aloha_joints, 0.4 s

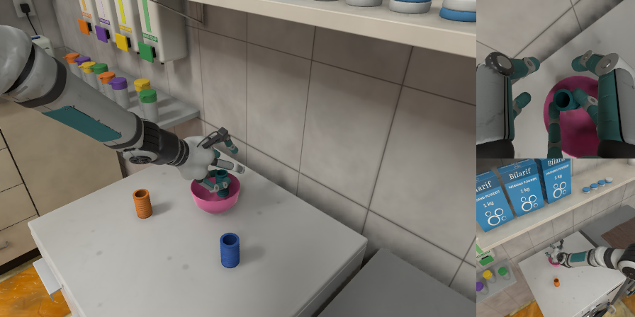R joints 12 73 65 -115 19 -50, 859 -253 949, 65 -45 -61, -51 34 -79, 59, tips 0 -47 147, 45 -15 147, 21 25 147, -21 25 147, -45 -14 147. Torso joints 849. Camera 201 -461 1437, 80 21 -56, 25 -97 -1
[0.218, 1.282, 1.128, -2.009, 0.336, -0.871, 0.37, 0.000, -0.047, 0.147, 0.045, -0.015, 0.147, 0.021, 0.025, 0.147, -0.021, 0.025, 0.147, -0.045, -0.014, 0.147, 0.849]

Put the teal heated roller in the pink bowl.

[0.217, 1.321, 1.097, -2.035, 0.339, -0.843, 0.28, 0.000, -0.047, 0.147, 0.045, -0.014, 0.147, 0.013, 0.023, 0.145, -0.012, 0.023, 0.145, -0.045, -0.014, 0.147, 0.849]
